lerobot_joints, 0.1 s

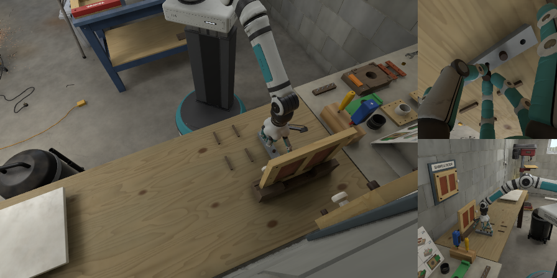R joints -52 72 58 1 50 96, 481 545 70, 0 1 -100, 71 -70 -1, 10, tips 0 -13 146, 95 -31 142, 7 10 145, -8 11 146, -92 -30 143. Torso joints 812. Base. Camera 994 539 906, -43 -26 -86, -41 91 -7
{"j1.pos": -52.1, "j2.pos": 71.7, "j3.pos": 58.1, "j4.pos": 0.5, "j5.pos": 49.6, "j6.pos": 96.4, "grip.pos": 6, "thumb_x.pos": 0.0, "thumb_y.pos": -13.1, "thumb_z.pos": 145.7, "index_x.pos": 94.5, "index_y.pos": -30.6, "index_z.pos": 142.3, "middle_x.pos": 7.3, "middle_y.pos": 10.0, "middle_z.pos": 145.4, "ring_x.pos": -8.0, "ring_y.pos": 11.3, "ring_z.pos": 145.7, "little_x.pos": -92.3, "little_y.pos": -29.9, "little_z.pos": 143.1, "t1.pos": 811.7, "forward.pos": 0.0, "left.pos": 0.0, "turn_left.pos": 0.0}

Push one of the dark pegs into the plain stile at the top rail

{"j1.pos": -52.8, "j2.pos": 67.3, "j3.pos": 64.1, "j4.pos": 2.6, "j5.pos": 42.0, "j6.pos": 94.7, "grip.pos": 0, "thumb_x.pos": 0.0, "thumb_y.pos": -9.0, "thumb_z.pos": 143.6, "index_x.pos": 95.1, "index_y.pos": -30.8, "index_z.pos": 141.8, "middle_x.pos": 5.2, "middle_y.pos": 7.7, "middle_z.pos": 143.7, "ring_x.pos": -5.6, "ring_y.pos": 7.8, "ring_z.pos": 143.5, "little_x.pos": -92.5, "little_y.pos": -30.0, "little_z.pos": 142.8, "t1.pos": 811.8, "forward.pos": 0.0, "left.pos": 0.0, "turn_left.pos": 0.0}
